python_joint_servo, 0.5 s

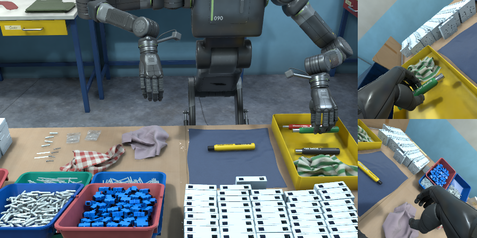R joints 90 76 -96 127 -123 58 -129, 423 -282 193, 0 0 -100, 99 16 0, 40, tips 15 20 125, 21 74 125, 4 75 125, -12 75 122, -27 77 109. L joints 21 45 -29 114 22 -67 41, 489 260 82, 14 -1 -99, -99 0 -14, 17, tips 16 -31 124, 21 -63 125, 4 -64 125, -13 -62 121, -28 -60 109. Torso joints 296. Base. Camera 1562 -225 808, -85 1 -53, 2 100 -1
right.servo_j([1.576, 1.328, -1.671, 2.221, -2.154, 1.018, -2.243])
right.gripper.move(0.040)
right.move_thumb(0.015, 0.020, 0.125)
right.move_index(0.021, 0.074, 0.125)
right.move_middle(0.004, 0.075, 0.125)
right.move_ring(-0.012, 0.075, 0.122)
right.move_little(-0.027, 0.077, 0.109)
left.servo_j([0.363, 0.787, -0.509, 1.985, 0.376, -1.172, 0.712])
left.gripper.move(0.017)
left.move_thumb(0.016, -0.031, 0.124)
left.move_index(0.021, -0.063, 0.125)
left.move_middle(0.004, -0.064, 0.125)
left.move_ring(-0.013, -0.062, 0.121)
left.move_little(-0.028, -0.060, 0.109)
torso.move(0.296)
base.move(0.000, 0.000, 0.000)

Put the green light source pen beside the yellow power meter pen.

right.servo_j([1.577, 1.329, -1.670, 2.222, -2.152, 1.019, -2.244])
right.move_thumb(0.015, 0.019, 0.125)
right.move_middle(0.004, 0.075, 0.126)
right.move_ring(-0.012, 0.074, 0.122)
left.servo_j([0.593, 0.624, -0.619, 1.939, 0.424, -1.460, 0.716])
left.gripper.move(0.003)
left.move_thumb(0.016, -0.048, 0.119)
left.move_index(0.021, -0.054, 0.123)
left.move_middle(0.005, -0.060, 0.124)
left.move_ring(-0.013, -0.060, 0.121)
left.move_little(-0.028, -0.061, 0.109)
